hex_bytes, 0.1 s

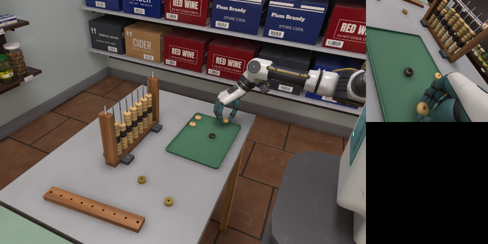R 197 608 923, -1 100 -1, -98 -1 -21, 18, tips 15 31 124, 22 65 125, 4 62 126, -13 59 121, -28 60 109. Base. Camera 650, 3 57 82, 100 -4 0

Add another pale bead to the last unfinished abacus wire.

82D8C173280281981FF83800800800800800800800800800800800800800800800800800800
